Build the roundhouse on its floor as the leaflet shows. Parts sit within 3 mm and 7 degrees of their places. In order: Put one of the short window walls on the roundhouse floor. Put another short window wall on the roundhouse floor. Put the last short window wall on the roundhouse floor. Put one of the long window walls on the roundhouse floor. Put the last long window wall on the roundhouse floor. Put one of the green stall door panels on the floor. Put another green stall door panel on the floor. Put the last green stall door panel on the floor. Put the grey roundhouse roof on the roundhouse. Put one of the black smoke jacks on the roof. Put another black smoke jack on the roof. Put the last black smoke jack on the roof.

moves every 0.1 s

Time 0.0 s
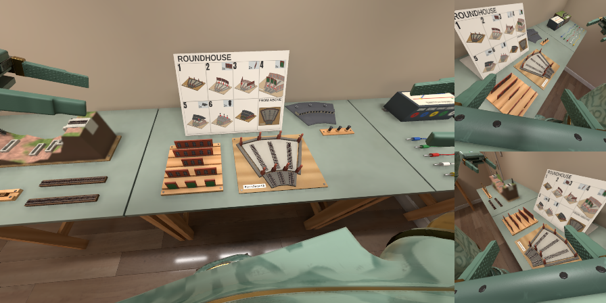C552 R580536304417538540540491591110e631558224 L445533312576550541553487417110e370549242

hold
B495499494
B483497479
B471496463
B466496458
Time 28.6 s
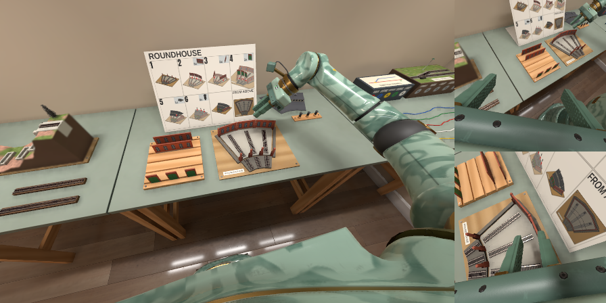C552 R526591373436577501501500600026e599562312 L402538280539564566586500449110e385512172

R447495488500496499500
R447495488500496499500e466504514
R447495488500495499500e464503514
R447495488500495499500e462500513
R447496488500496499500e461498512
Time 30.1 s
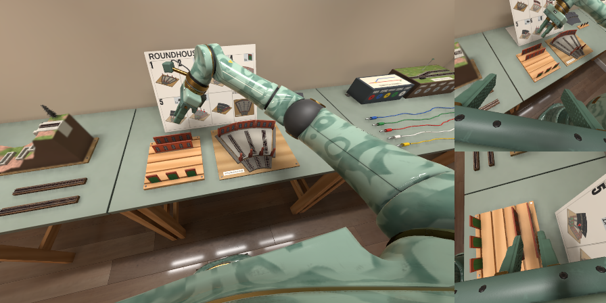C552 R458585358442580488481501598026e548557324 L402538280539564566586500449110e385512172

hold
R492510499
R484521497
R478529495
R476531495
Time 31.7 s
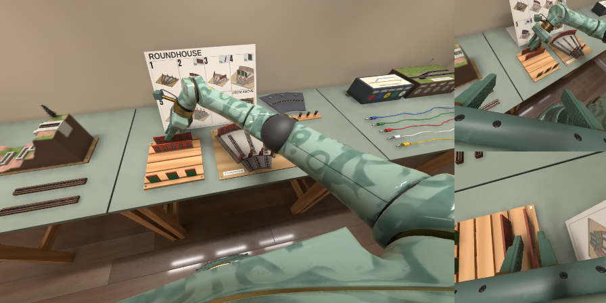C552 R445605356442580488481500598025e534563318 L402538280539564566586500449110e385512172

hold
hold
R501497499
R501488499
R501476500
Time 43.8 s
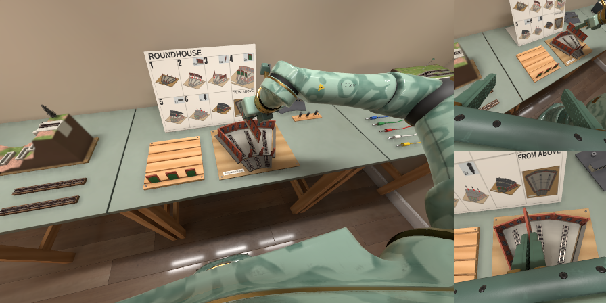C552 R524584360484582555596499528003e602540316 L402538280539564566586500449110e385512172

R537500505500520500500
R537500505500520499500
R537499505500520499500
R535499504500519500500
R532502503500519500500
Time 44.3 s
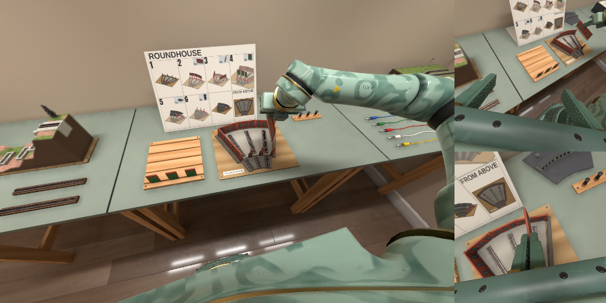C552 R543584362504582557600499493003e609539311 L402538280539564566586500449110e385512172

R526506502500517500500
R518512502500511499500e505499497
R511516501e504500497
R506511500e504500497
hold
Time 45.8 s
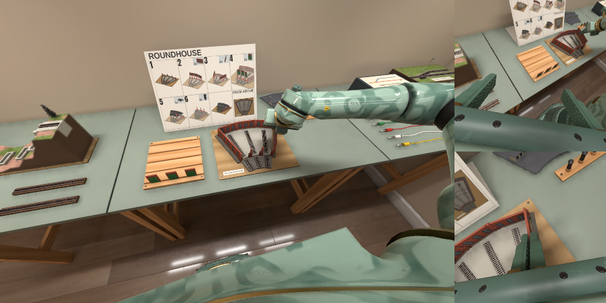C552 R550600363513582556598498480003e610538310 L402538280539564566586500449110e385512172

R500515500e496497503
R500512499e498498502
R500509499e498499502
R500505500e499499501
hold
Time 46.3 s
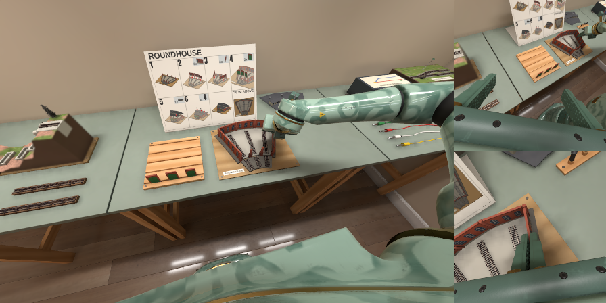C552 R550605363513582556598499480003e609537312 L402538280539564566586500449110e385512172

hold
hold
R500501500500500500523
R500500500
hold
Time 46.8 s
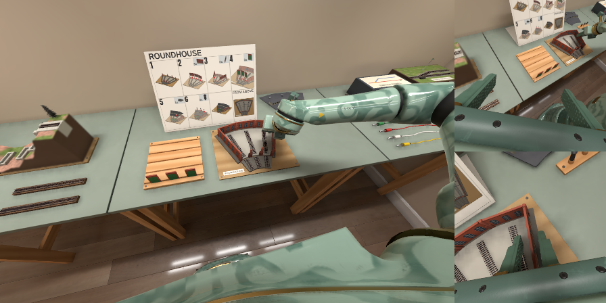C552 R550605363513582556598499480026e609537312 L402538280539564566586500449110e385512172

R500496499
R500488496
R498478494
R492471491500497500500
R486470488500494500500
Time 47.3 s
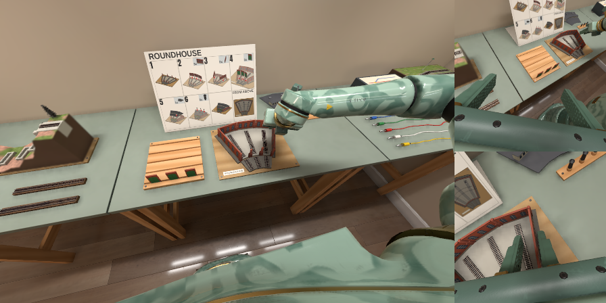C552 R548595360511582557599499483026e610534311 L402538280539564566586500449110e385512172

R477479486500489501500
R469490486501483501500
R465498486501480501500e492498506
R463500486500480501500
R462500485500481501500
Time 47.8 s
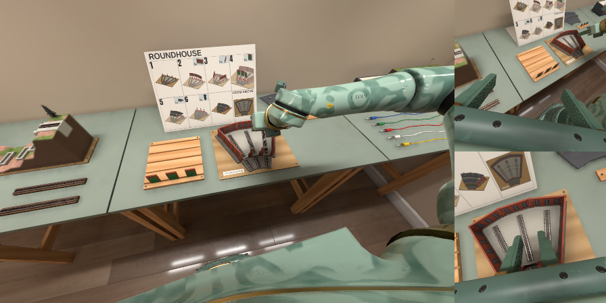C552 R531591353492581558599500514026e606532313 L402538280539564566586500449110e385512172

R462499484500480501500
R463499484501480501500
R464499485501480501500
R463500484501480501500e485500509
R463500483500480501500
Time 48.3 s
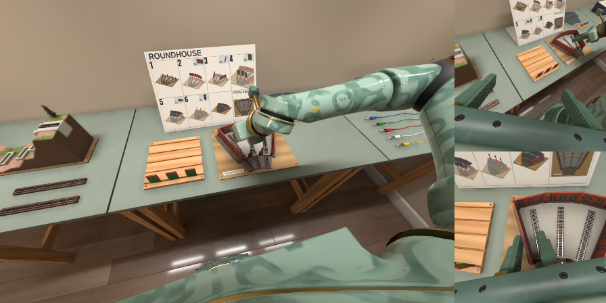C552 R511591344471580552588501548026e598533318 L402538280539564566586500449110e385512172

R463499483500481501500
R464499484500481502500
R464499484501480502500
R464499483501480501500
R464499482500480501500e479499508
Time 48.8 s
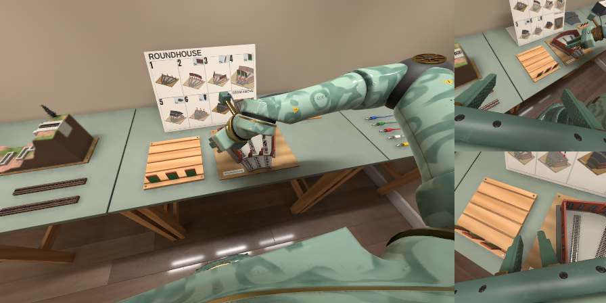C552 R491591336453580539565501576026e588534323 L402538280539564566586500449110e385512172

R464499483500480501500e478499507
R464499483500480501500e478500507
R465499482501480501500e476501506
R465499482501480502500e477501506
R465498482500481502500
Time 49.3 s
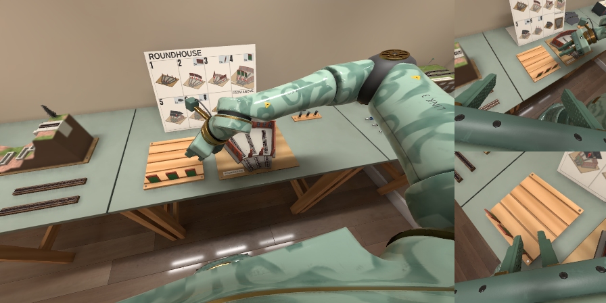C552 R472591327441579520534501594026e576534327 L402538280539564566586500449110e385512172

R466499483500481501500
R465498483501480501500
R466499482501480501500
R467499482500481502500
R469501483500481502500
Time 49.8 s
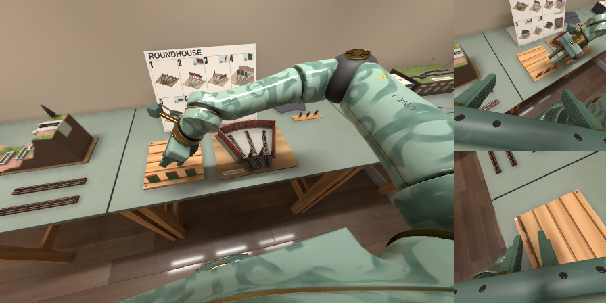C552 R456590319437578501502501600026e561534328 L402538280539564566586500449110e386512172

R472503485501482501500
R476510488501486501500
R481518491500492501500
R487523494
R492524497500499500500e489512497
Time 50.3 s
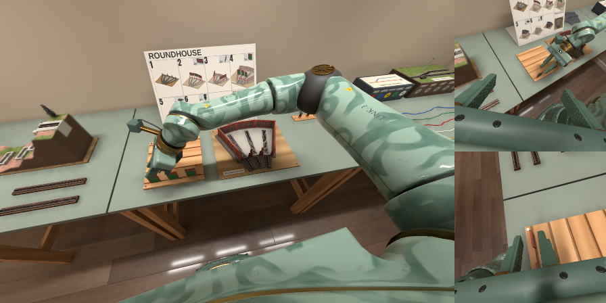C552 R444599313437577487481501598026e549540327 L402538280539564566586500449110e386512172

R495521499
R495516499
R497509499
hold
hold
hold
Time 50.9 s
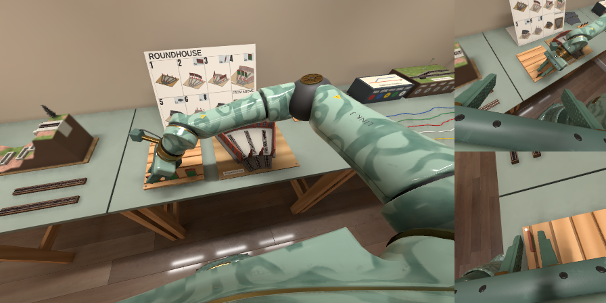C552 R442605313438577487481501598026e546544326 L402538280539564566586500449110e385512172

hold
R500499500500500500474
hold
hold
hold
R500498500
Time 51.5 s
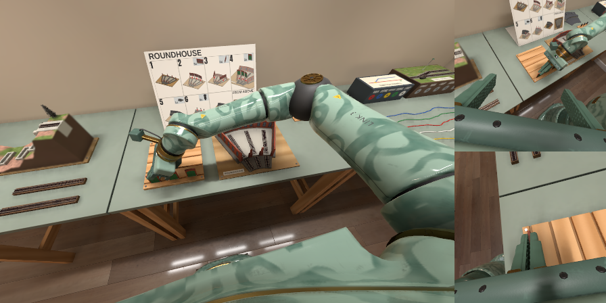C552 R442605313438577487481501598003e546544326 L402538280539564566586500449110e385512172

R500488500
R501476499
R501462499
R503453500
R518461505500498500500
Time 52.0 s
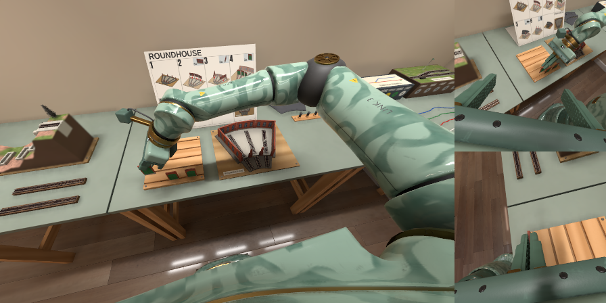C552 R442590313438577488481500598003e547535327 L402538280539564566586500449110e385512172

R536475511500496500500
R548489515500495500500
R552497516500495500500
R553501516500495500500
R554501516500495500500
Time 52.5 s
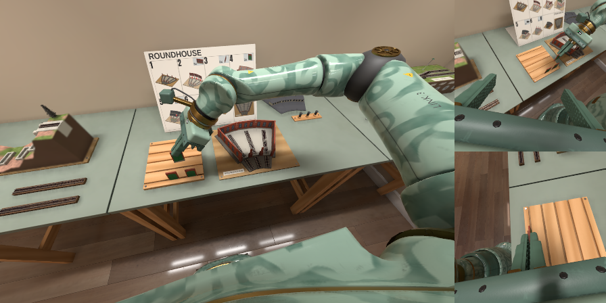C552 R468583321438577483473500596003e571533327 L402538280539564566586500449110e385512172

R554501516500494499500
R554502516499494499500
R554502516499494500500
R554502516500495500500e543500482
R554502516500495499500
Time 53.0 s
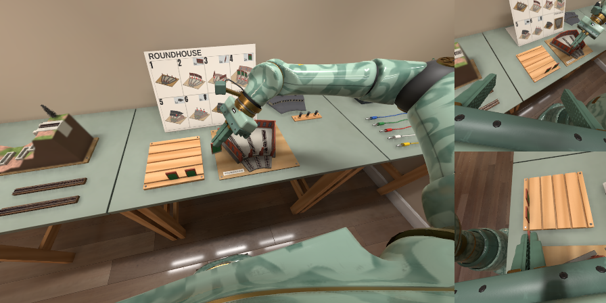C552 R496584329440577477464500593003e595534320 L402538280539564566586500449110e385512172

R553502516500495499500
R551504516500494500500
R547508514500495500500
R533514510500497499500
R517518505
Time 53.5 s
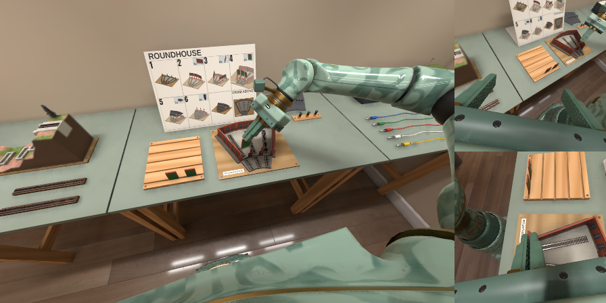C552 R518588335442577472457500590003e609536311 L402538280539564566586500449110e385512172

R506513502
hold
hold
hold
R500505499
R499510499
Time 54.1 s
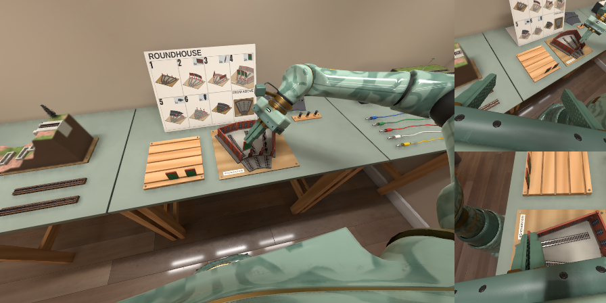C552 R519591336443577472457500590003e609537311 L402538280539564566586500449110e385512172

R500514500
R500516500
R500518500
R500518499
R500517500
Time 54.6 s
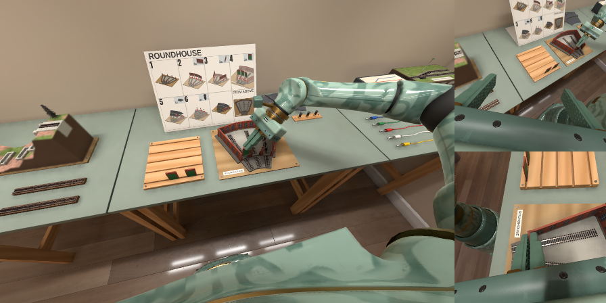C552 R519599335443577472457500590003e608541312 L402538280539564566586500449110e385512172

R500515500
R500512500e497501502
R500509500500500500500
hold
hold
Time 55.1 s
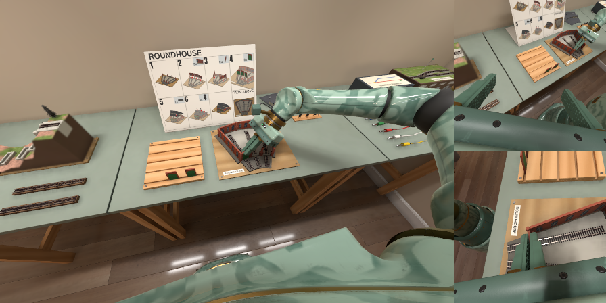C552 R518605336443577472456501590003e607542312 L402538280539564566586500449110e385512172

hold
R500501500500500500523
R500500500
R500499500
R501496500
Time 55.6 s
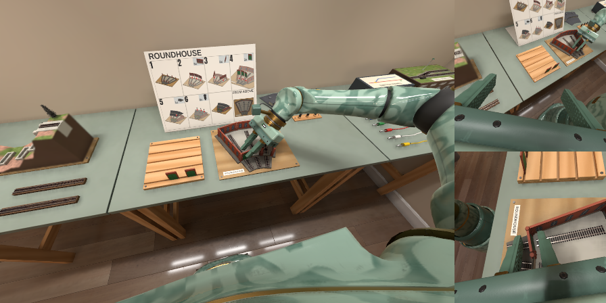C552 R518605336443577472456501590026e607542312 L402538280539564566586500449110e385512172

R503489501
R504480501
R498471500500501500500
R488468496500502500500
R471478490500504499500
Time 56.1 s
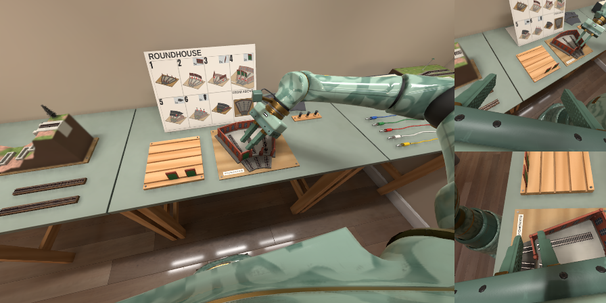C552 R516593335442577473459500591026e608538312 L402538280539564566586500449110e385512172

R456490485500505499500
R449497482500506500500
R449498482500506500500
R450499481500506500500e465496518
R450499482501507500500
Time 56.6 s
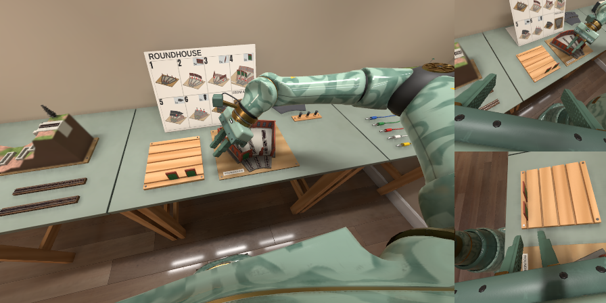C552 R492591327441578479467501594026e593537321 L402538280539564566586500449110e385512172

R449499482501507499500
R449499482500506499500
R450500482500506500500
R453502484501507500500
R462511487501505500500
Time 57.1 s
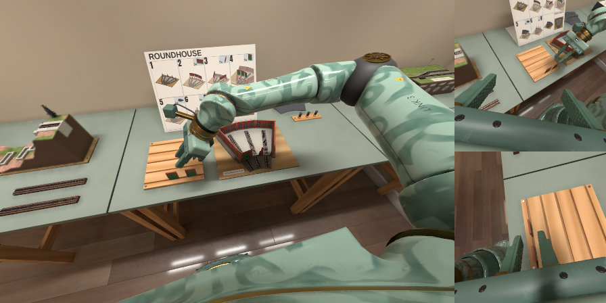C552 R466592318440579487479500598026e570535327 L402538280539564566586500449110e385512172

R473521491
R484525495
R492524499500501500500
R495520499
R495515499
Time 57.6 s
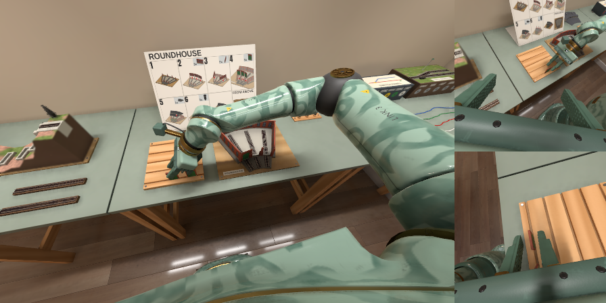C552 R457604315440579488481500598026e560542328 L402538280539564566586500449110e385512172

R497509499
hold
hold
hold
hold
R500499500500500500474
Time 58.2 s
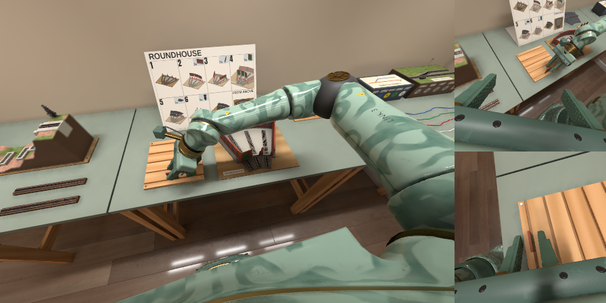C552 R456605315440579488481500598026e559544328 L402538280539564566586500449110e385512172

hold
hold
hold
R500498500
R501489500
R501477500
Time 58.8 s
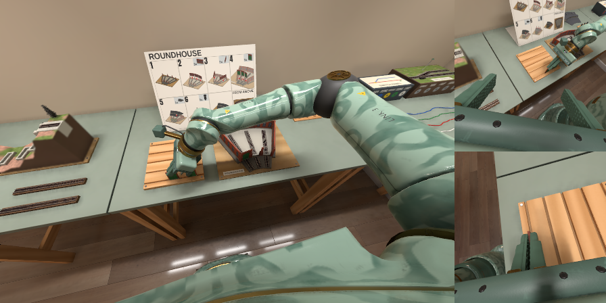C552 R456604316440579488481500598003e559543328 L402538280539564566586500449110e385512172

R500463500
R503455500
R516461504e518474500
R531473510
R542486515
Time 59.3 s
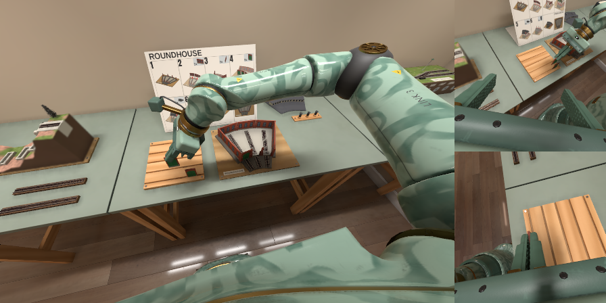C552 R463585318440579489481500598003e567531328 L402538280539564566586500449110e386512172

R548496516
R550501517500500500500
R551501517
R552501517
R552502516
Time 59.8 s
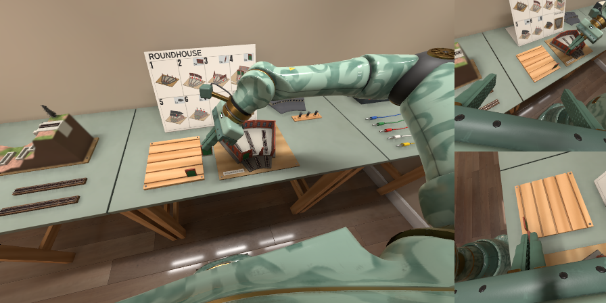C552 R486584325440579489481500598003e593532321 L402538280539564566586500449110e385512172

R551502517
R551502517
R551501517e534499476
R551502517
R548505517
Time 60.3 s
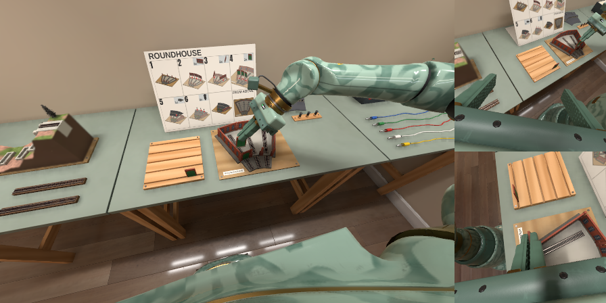C552 R515584335440579488481500598003e612533309 L402538280539564566586500449110e385512172

R543509515
R530514510
R515516505
R505511502501500499500
R501505500
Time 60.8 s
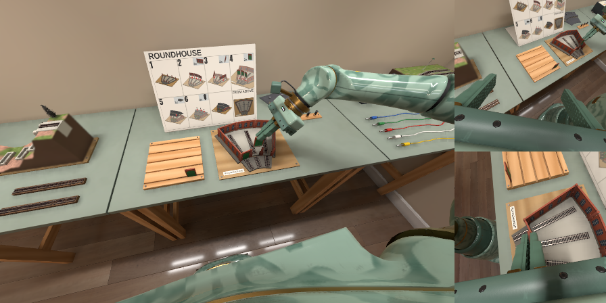C552 R528590339440579488481500598003e618535303 L402538280539564566586500449110e385512172

hold
hold
R500504499
R500509499
R500513499
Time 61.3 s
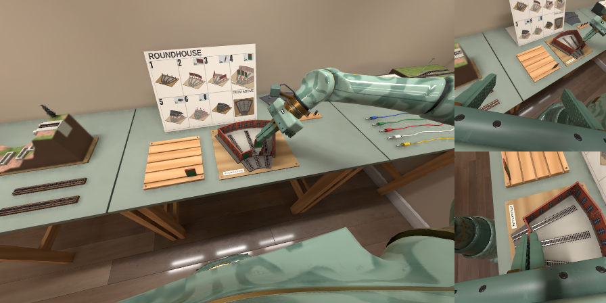C552 R528592339440579489481500598003e618536303 L402538280539564566586500449110e385512172

R500516500
R500518500
R500518500
R500517500
R500515500
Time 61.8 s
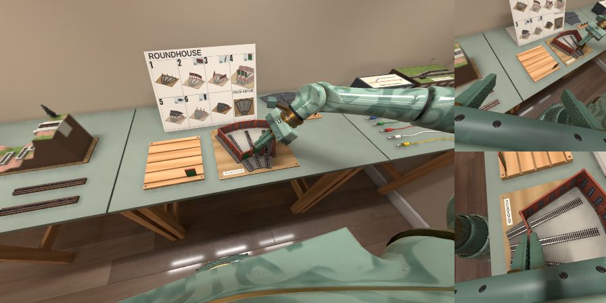C552 R528600339440579488481500598003e617539304 L402538280539564566586500449110e385512172

R500512500
R500509500
hold
hold
hold
